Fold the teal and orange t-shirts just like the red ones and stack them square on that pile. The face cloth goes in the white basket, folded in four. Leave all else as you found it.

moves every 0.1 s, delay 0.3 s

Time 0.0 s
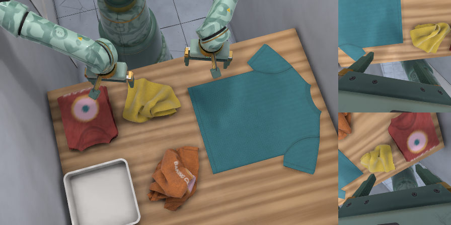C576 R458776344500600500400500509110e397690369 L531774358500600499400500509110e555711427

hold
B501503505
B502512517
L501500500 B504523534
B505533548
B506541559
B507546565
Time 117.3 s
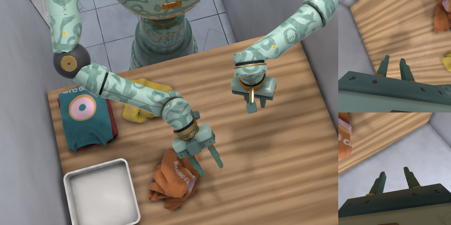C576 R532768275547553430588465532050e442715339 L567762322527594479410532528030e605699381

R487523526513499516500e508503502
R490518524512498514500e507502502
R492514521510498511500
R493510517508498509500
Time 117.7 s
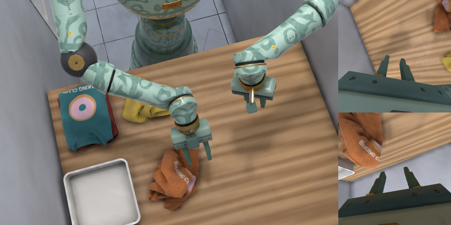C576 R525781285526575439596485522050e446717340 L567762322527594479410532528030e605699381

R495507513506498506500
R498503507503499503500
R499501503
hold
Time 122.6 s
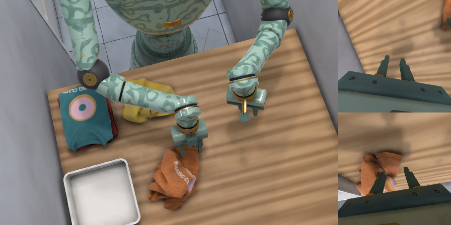C576 R521814295511588454597500525050e448749342 L568787321527594479409532526030e587759393

R500510502 L548514479488484501500
R499510502 L549514479487484502500
R500510502 L550514478487484502506
R500510501 L550515479487484502500
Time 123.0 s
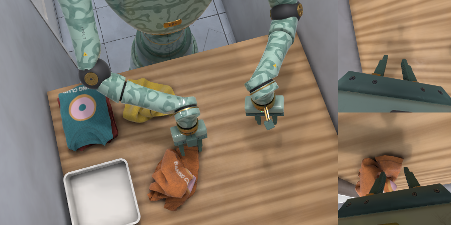C576 R521817296511588455597500525050e448750343 L582792315529592474406532508038e594756395

R500509501 L547514480488484502500
R500507501 L538511484490487501500
R500505501 L528507488492491500500
L515503493495495500500
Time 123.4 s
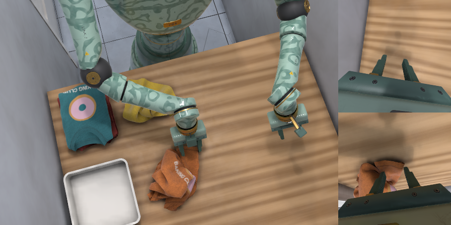C576 R521822296512588455597500526050e449751344 L604799304534587465406527478044e598754395

hold
hold
hold
hold
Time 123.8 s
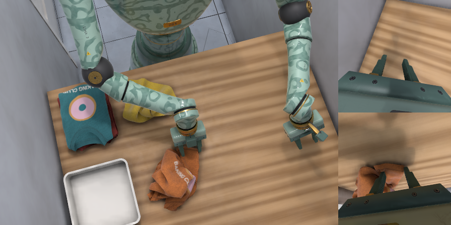C576 R521824296512588455597500526050e450752345 L617802298538584461410523462044e598752392

R500500501
hold
R500501500
R500502499
R500503498
R500502499
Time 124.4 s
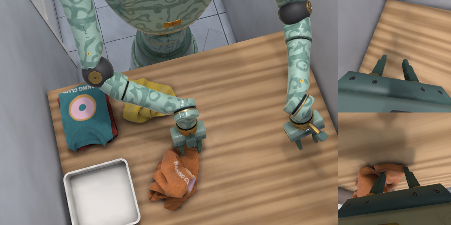C576 R521824296512588455597500526050e450752345 L617802298538584460410523462044e598752392

R500502499
R500502499500500500490
R500502499500500500490
R500502499
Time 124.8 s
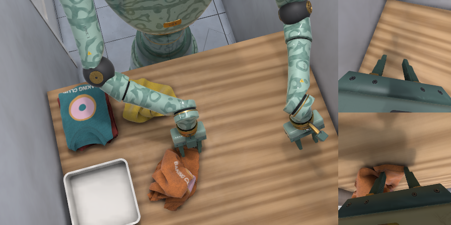C576 R521825296512588455597500526050e451752345 L617802298538584460410523462044e598752392

R500502499500500500503
R501502499500500500495
R500503499
R500502500
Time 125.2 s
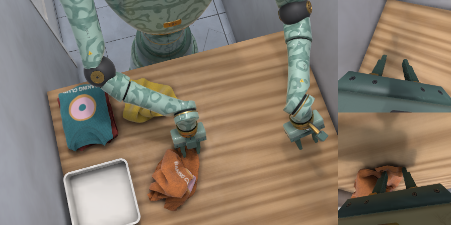C576 R522826295512588455597500526040e452752345 L617802298538584460410523462044e598752392

hold
R500503500500500500492 L500500500
hold
hold
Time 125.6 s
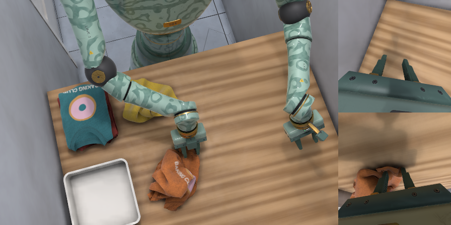C576 R522827295512588454597500526035e452752345 L617802298538584460410523462044e598752392

hold
R500503501501500500493
hold
hold
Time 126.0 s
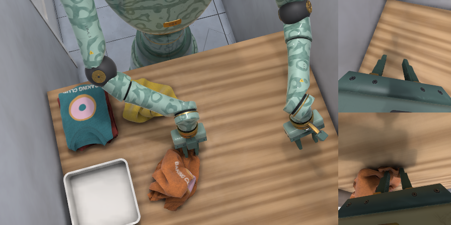C576 R522827295512588454597500526027e452752345 L617802298538584460410523462044e598752392

hold
R500503501501500499492
hold
hold
hold
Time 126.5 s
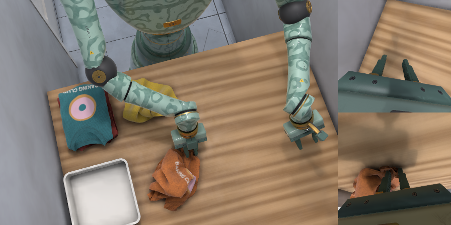C576 R522827295512588454597500526021e453752345 L617802298538584460410523462044e598752392

R500504500500500500495
hold
R499503501
hold
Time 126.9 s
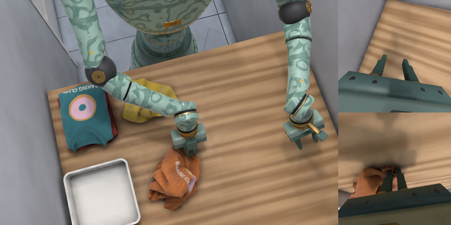C576 R522827295512588454597500526007e452752345 L617802298538584460410523462044e598752392

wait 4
R500504501
hold
hold
hold
R499503501
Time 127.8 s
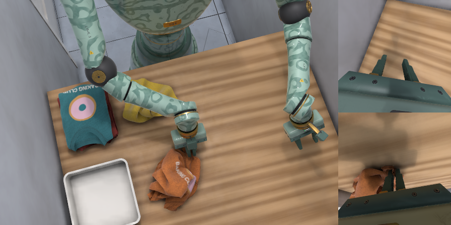C576 R522827295512588454597500526007e452752345 L617802298538584460410523462044e598752392

hold
hold
R499504501
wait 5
R499503501
hold
hold
R500504501
hold
hold
R499503501
hold
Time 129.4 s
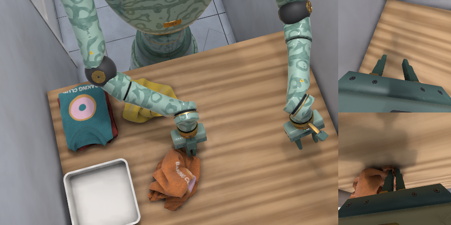C576 R522827295512588454597500526007e452752345 L617802298538584460410523462044e598752392

hold
R499504501
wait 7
R499503501
hold
hold
R500504501
hold
hold
R499503501
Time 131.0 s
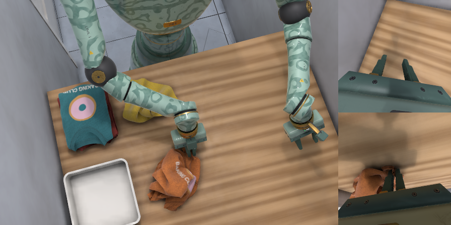C576 R522827295512588454597500526007e452752345 L617802298538584460410523462044e598752392

hold
hold
R499504501
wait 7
R499503501
hold
hold
R499493500
R499482498
R499466496500500499495
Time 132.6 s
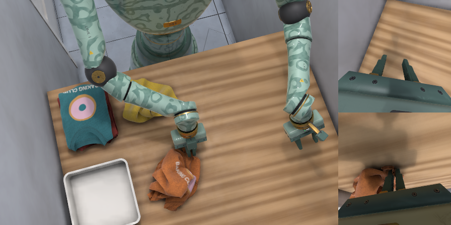C576 R522827295512588454597500526007e452752345 L617802298538584460410523462044e598752392

R498457497499501500500
R498451497499501500500
R498450497
R498450497499500500500
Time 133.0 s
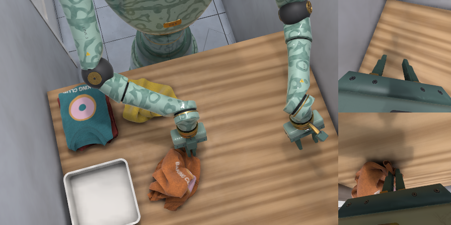C576 R521820294513588454597499526005e449750343 L617802298538584460410523462044e598752392

R500451498
R501449499498499499500
R501448500498499498500
R501448501498498497500
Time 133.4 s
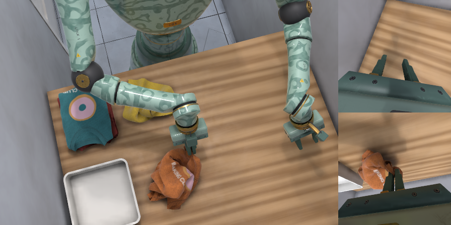C576 R520799293513587453597500525005e444745339 L617802298538584460410523462044e598752392

R502448502497498497500
R502448502497498497500
R502447502497498498500
R502447503498497498500
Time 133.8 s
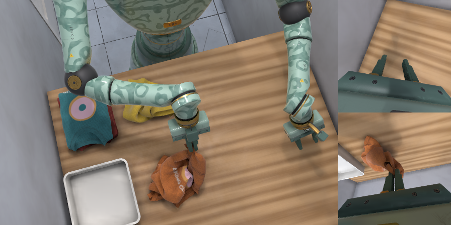C576 R521778292516585451596498527005e441739334 L617802298538584460410523462044e598752392

R503448504498497497500
R503449505497497497500
R503450505497498497500
R503452506497498497500
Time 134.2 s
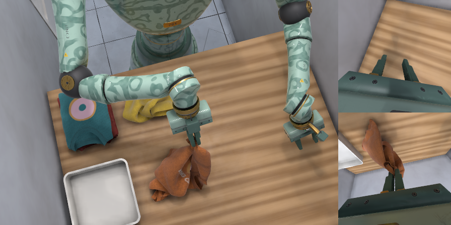C576 R522757293521583448595496531005e440731330 L617802298538584460410523462044e598752392

R503453506497497497500
R505455509497495497500
R507457511498494497500
R511459516498493496500
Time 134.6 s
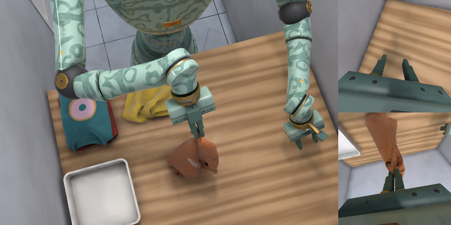C576 R523737295526579445594493534005e441721327 L617802298538584460410523462044e598752392

R513459520497493496500e510480498
R516460524497493496500
R519461528497493496500
R521462531497493496500
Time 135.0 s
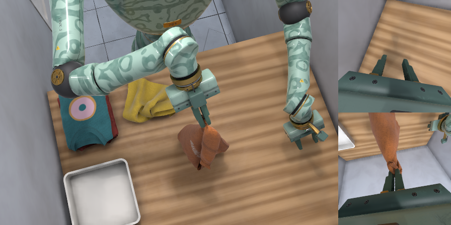C576 R526719300534576445590490542005e443711324 L617802298538584460410523462044e598752392

R523462534497492496500
R524464536498492497500
R524465537498493496500e525474507
R520473531498494497500
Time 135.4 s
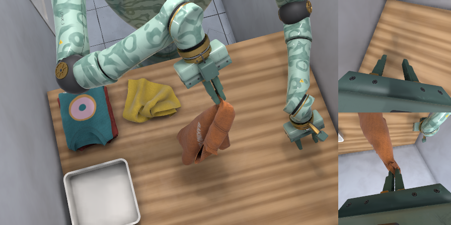C576 R534703310543571445585488551005e449700324 L617802298538584460410523462044e598751392

R515481523498496498500
R508489512499498498500
R502496504
hold
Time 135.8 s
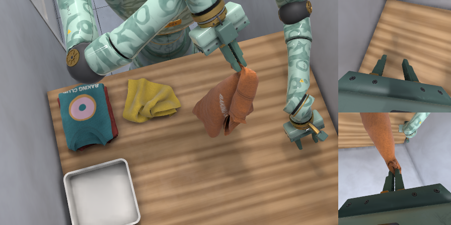C576 R543690324551568447579486559005e459689326 L617802298538584460410523462044e598752392

R499500500500499500500
hold
hold
hold
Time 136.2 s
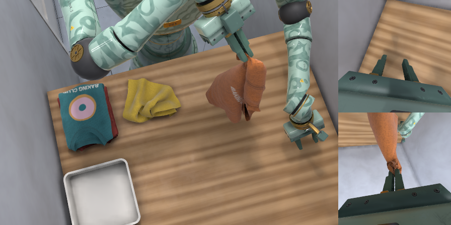C576 R545687327553566447578485561005e461687327 L617802298538584460410523462044e598752392

hold
hold
R500499501
hold
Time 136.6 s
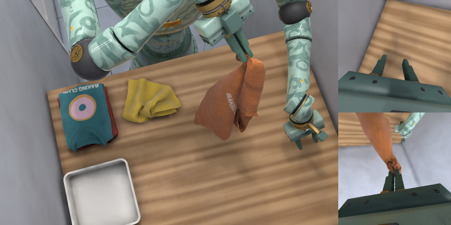C576 R545687327554566448578485561005e461687327 L617802298538584460410523462044e598752393

hold
hold
hold
hold
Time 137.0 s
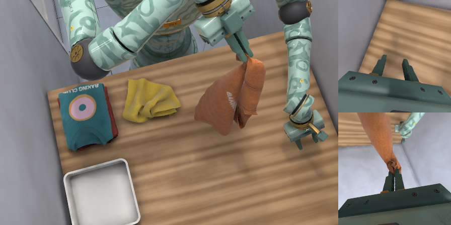C576 R545687327554566448578485561005e461687327 L617802298538584460410523462044e598752392

hold
hold
hold
hold
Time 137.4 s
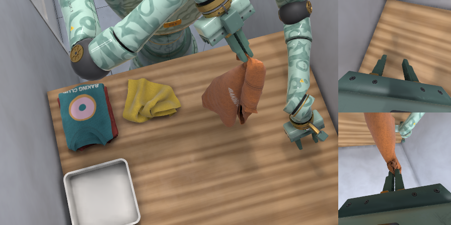C576 R545687327554566448578485561005e461687327 L617802298538584460410523462044e598752392

hold
hold
hold
hold
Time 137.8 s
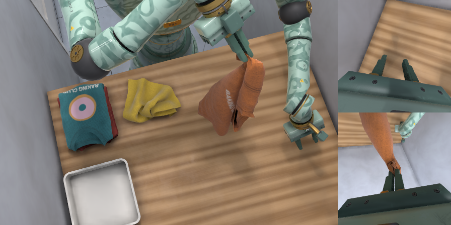C576 R545687327554566448578485561005e461687327 L617802298538584460410523462044e598752392

hold
hold
hold
hold
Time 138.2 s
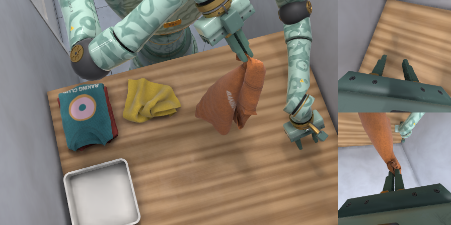C576 R545687327554566448578485561005e461687327 L617802298538584460410523462044e598752392

hold
hold
hold
hold
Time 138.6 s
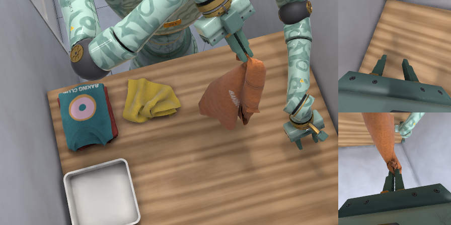C576 R545687327554566448578485561005e461687327 L617802298538584460410523462044e598752392

hold
hold
hold
hold
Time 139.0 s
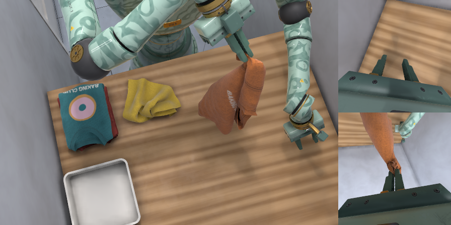C576 R545687327554566448578485561005e461687327 L617802298538584460410523462044e598752392

hold
hold
hold
hold
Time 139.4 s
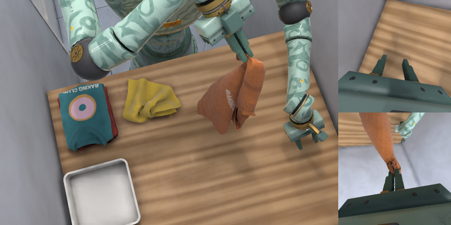C576 R545687327554566448578485561005e461687327 L617802298538584460410523462044e598752392

hold
hold
hold
hold
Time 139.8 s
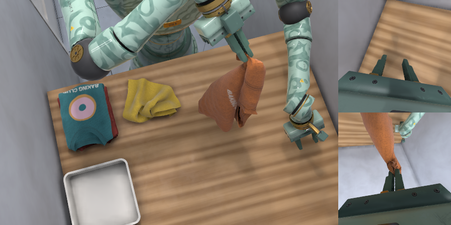C576 R545687327554566448578485561005e461687327 L617802298538584460410523462044e598752392

hold
hold
hold
hold
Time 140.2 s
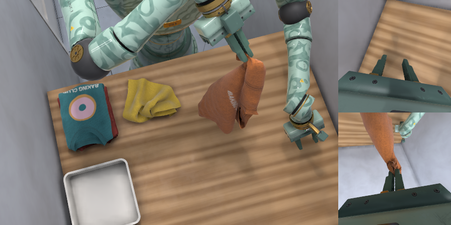C576 R545687327554566448578485561005e461687327 L617802298538584460410523462044e598752392

hold
hold
hold
hold
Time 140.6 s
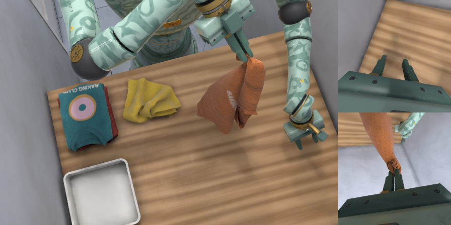C576 R545687327554566448578485561005e461687327 L617802298538584460410523462044e598752392

hold
hold
hold
hold
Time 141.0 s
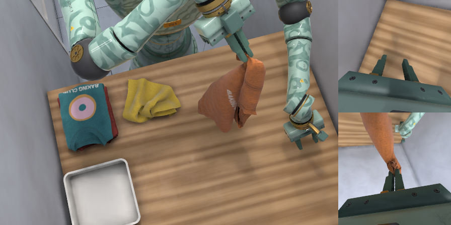C576 R545687327554566448578485561005e461687327 L617802298538584460410523462044e598752392

hold
hold
hold
hold
hold
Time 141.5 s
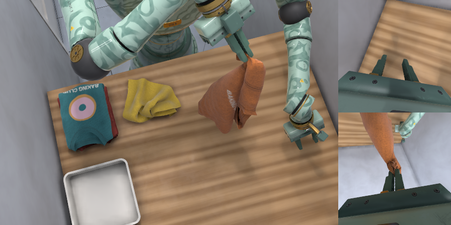C576 R545687327554566448578485561005e461687327 L617802298538584460410523462044e598752392

hold
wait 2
R511500494
R523500487
R533502481499500500500
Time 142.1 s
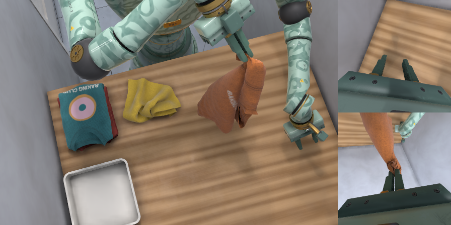C576 R545687327554566448578485561005e461687327 L617802298538584460410523462044e598752392

R535504478
R527509480
R515513483
R502525488501501499500e501525499
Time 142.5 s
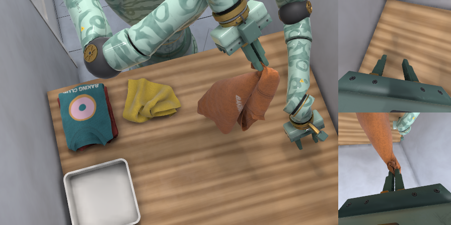C576 R555688321553567448578486561005e467690329 L617802298538584460410523462044e598752392

R495538490502502500500e493531496
R490544492503502501500
R487543492503502502500
R483539492503503502500
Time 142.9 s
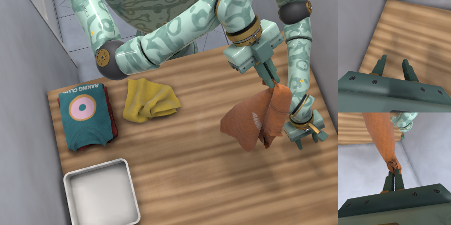C576 R560696315553567448578485560005e472697331 L617802298538584460410523462044e598752392

R480536492503503502500
R477534491502503503500
R474533490502504503500
R470533489502504503500e474522498
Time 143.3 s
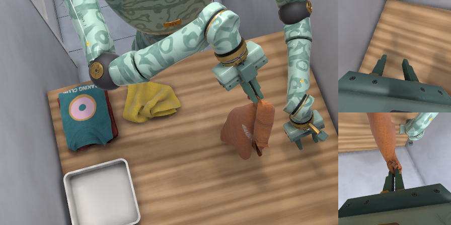C576 R556711311550570449581484557005e466709328 L617802298538584460410523462044e598752392

R469531489503503503500e474523500
R468531489503503503500e472520500
R468531489502504503500e470518501
R468531489502504503500
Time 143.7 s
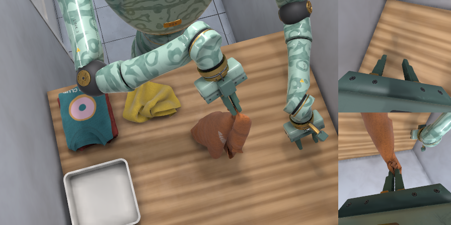C576 R544727307544573449584486552005e456717327 L617802298538584460410523462044e598752392

R469531489502504503500
R470532490502504503500
R471532490502504502500
R472532491502504502500
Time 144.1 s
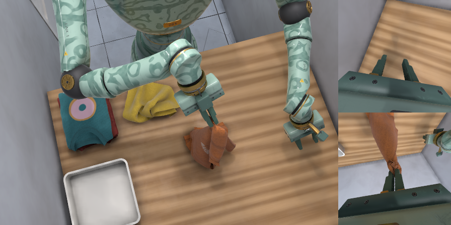C576 R530740302539577449587487547005e444726328 L617802298538584460410523462044e598752392

R471532491502504502500
R472532491502504503500
R471532490501504503500
R471532490501505502500
